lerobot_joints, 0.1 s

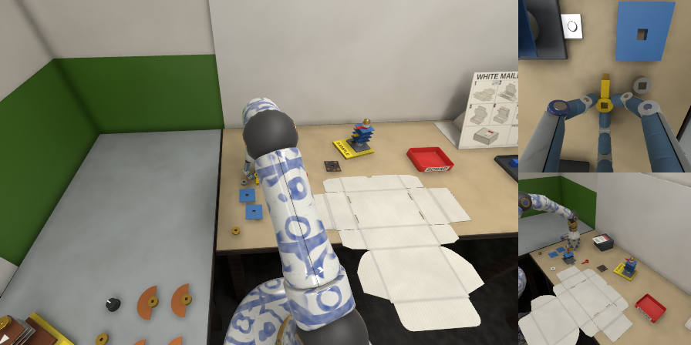R joints -7 49 -16 77 14 56 -60, 619 -22 16, 0 0 -100, 66 75 -1, 23, tips 0 -20 148, 17 10 147, -17 10 147. Torso joints 487. Base. Head -15 47. Camera 16 130 691, 66 -17 -73, -26 -97 0
{"j1.pos": -7.4, "j2.pos": 49.3, "j3.pos": -15.7, "j4.pos": 76.9, "j5.pos": 14.0, "j6.pos": 55.9, "j7.pos": -59.7, "grip.pos": 16, "thumb_x.pos": 0.0, "thumb_y.pos": -19.7, "thumb_z.pos": 147.8, "index_x.pos": 16.6, "index_y.pos": 9.9, "index_z.pos": 147.3, "middle_x.pos": -16.7, "middle_y.pos": 9.8, "middle_z.pos": 147.2, "t1.pos": 486.6, "forward.pos": 0.0, "left.pos": 0.0, "turn_left.pos": 0.0, "pan.pos": -14.8, "tilt.pos": 47.1}

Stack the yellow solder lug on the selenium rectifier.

{"j1.pos": -7.3, "j2.pos": 49.4, "j3.pos": -15.4, "j4.pos": 77.0, "j5.pos": 14.3, "j6.pos": 55.5, "j7.pos": -59.8, "grip.pos": 5, "thumb_x.pos": 0.0, "thumb_y.pos": -13.8, "thumb_z.pos": 144.2, "index_x.pos": 10.1, "index_y.pos": 5.9, "index_z.pos": 143.6, "middle_x.pos": -10.2, "middle_y.pos": 6.3, "middle_z.pos": 143.6, "t1.pos": 486.3, "forward.pos": 0.0, "left.pos": 0.0, "turn_left.pos": 0.0, "pan.pos": -14.8, "tilt.pos": 47.1}
